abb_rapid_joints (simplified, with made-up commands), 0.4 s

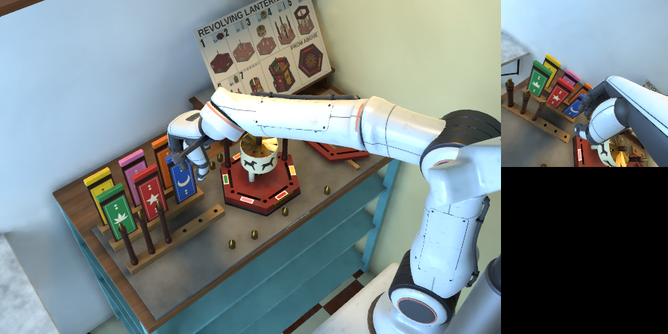R joints -20 -1 111 -33 43 23, 602 165 244, 1 -1 -100, 100 -1 1, 28, tips 21 41 177, 34 91 178, 9 91 178, -14 57 94, -30 56 85. Torso joints 483. Base. Camera -92 539 1129, 52 -41 -75, -64 -77 -2
MoveAbsJ [-20.0,-1.0,110.8,-33.1,42.8,23.3], v10, fine, tool0;
g_MoveTo 28.3;
Set_thumb [21.4,41.4,176.6];
Set_index [33.6,91.2,178.3];
Set_middle [8.8,90.8,178.1];
Set_ring [-13.6,56.7,93.6];
Set_little [-29.9,55.8,84.9];
Set_torso [482.9];
Set_base [0.0,0.0,0.0];

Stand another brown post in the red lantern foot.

MoveAbsJ [-30.2,4.9,105.3,-41.2,46.9,35.9], v300, fine, tool0;
g_MoveTo 28.2;
Set_thumb [21.6,41.1,176.6];
Set_index [34.2,91.8,178.3];
Set_middle [8.8,91.6,178.1];
Set_ring [-13.6,56.8,92.7];
Set_little [-29.8,55.4,84.2];
